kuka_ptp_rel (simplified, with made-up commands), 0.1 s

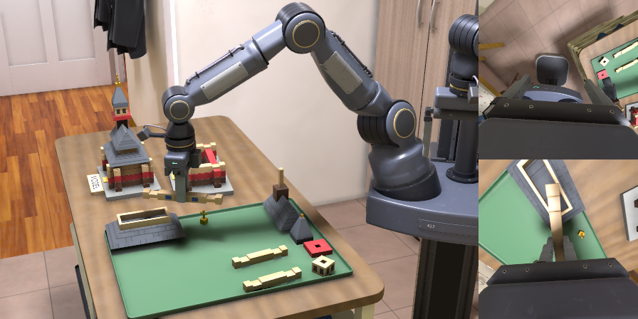R joints 40 27 -29 77 5 60 21, 294 -647 120, 0 0 -100, -100 -7 0, 18. L joints -48 30 -1 80 -13 86 50, 373 -58 319, 0 0 -100, 0 -100 0, 110. Torso joints 578. Base. Camera 1584 -170 838, -88 -23 -42, -25 97 -1

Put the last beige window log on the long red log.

R: PTP_REL {A1 1.19, A2 -1.70, A3 -1.03, A4 2.02, A5 0.83, A6 -0.93, A7 1.24}
R: GRIP(8.1)
